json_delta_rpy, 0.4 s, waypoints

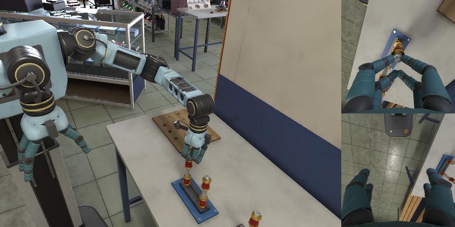R 412 -8 392, 0 0 -100, 0 100 0, 112, tips 19 -66 131, 19 66 131, -19 66 131, -19 -66 131. L 487 406 181, 0 0 -100, -24 97 0, 11, tips 19 13 130, 19 -14 130, -19 -6 130, -19 4 130. Base. Camera 883 -94 802, -60 57 -57, 67 74 3

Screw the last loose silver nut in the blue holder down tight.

{"right": {"position": {"x": -0.1, "y": 0.0, "z": 0.0}}, "left": {"position": {"x": 0.1, "y": -2.2, "z": 0.0}, "rotation": {"roll": -0.1, "pitch": 0.1, "yaw": -8.9}, "grip": 0.00, "thumb": {"thumb_x": -1.0, "thumb_y": -21.2, "thumb_z": -10.2}, "index": {"index_x": 3.0, "index_y": 33.0, "index_z": -22.0}, "middle": {"middle_x": 0.0, "middle_y": 31.2, "middle_z": -22.6}, "ring": {"ring_x": 0.0, "ring_y": -31.0, "ring_z": -23.3}}, "base": {"forward": 0.1, "left": 0.1, "turn_left": 0.0}}
